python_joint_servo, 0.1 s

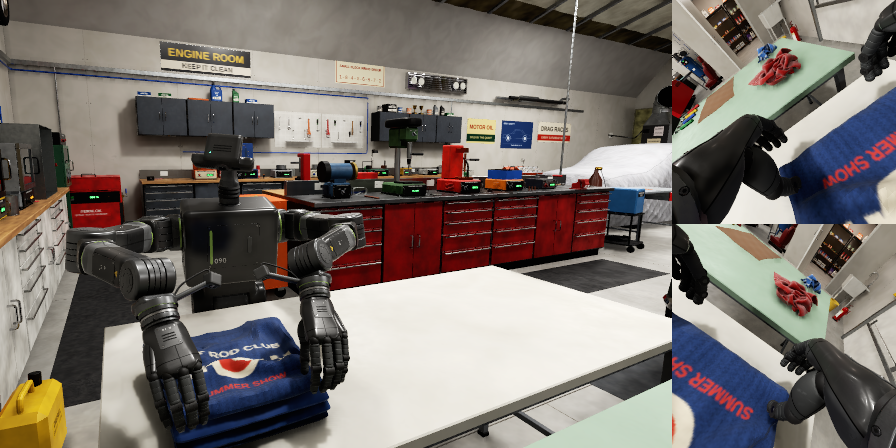R joints 105 26 -97 53 89 -50 21, 748 -178 891, 2 11 -99, 98 17 4, 56, tips 15 11 124, 21 82 125, 4 82 125, -12 83 122, -28 85 109. L joints 105 9 -97 53 73 -56 51, 733 26 892, 4 -11 -99, -100 3 -5, 55, tips 15 -11 124, 21 -82 125, 4 -82 126, -13 -83 122, -27 -85 109. Torso joints 182. Base. Camera 1395 -212 1287, -91 39 -16, 40 92 1
right.servo_j([1.833, 0.451, -1.686, 0.918, 1.552, -0.878, 0.372])
right.gripper.move(0.056)
right.move_thumb(0.015, 0.011, 0.124)
right.move_index(0.021, 0.082, 0.125)
right.move_middle(0.004, 0.082, 0.125)
right.move_ring(-0.012, 0.083, 0.122)
right.move_little(-0.028, 0.085, 0.109)
left.servo_j([1.840, 0.165, -1.693, 0.917, 1.277, -0.982, 0.893])
left.gripper.move(0.055)
left.move_thumb(0.015, -0.011, 0.124)
left.move_index(0.021, -0.082, 0.125)
left.move_middle(0.004, -0.082, 0.126)
left.move_ring(-0.013, -0.083, 0.122)
left.move_little(-0.027, -0.085, 0.109)
torso.move(0.182)
base.move(0.000, 0.000, 0.000)

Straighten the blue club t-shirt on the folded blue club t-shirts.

right.servo_j([1.831, 0.452, -1.685, 0.918, 1.550, -0.873, 0.371])
left.servo_j([1.838, 0.163, -1.693, 0.914, 1.276, -0.980, 0.891])
left.move_thumb(0.015, -0.011, 0.125)
